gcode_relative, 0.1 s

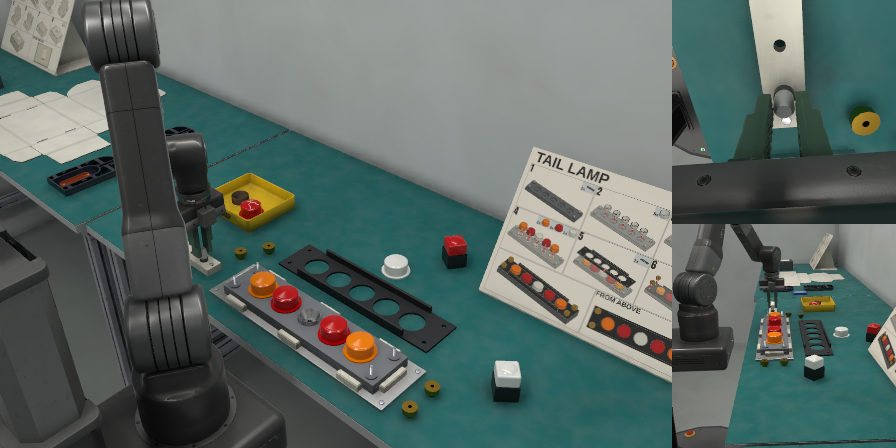R 334 305 46, 0 0 -100, 100 -1 0, 17. Base. Camera -335 -735 902, 60 58 -55, 69 -73 -2

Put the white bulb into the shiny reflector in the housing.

G91 G1 X0.0 Y0.0 Z0.0 A0.0 B0.0 C0.0 S0.5
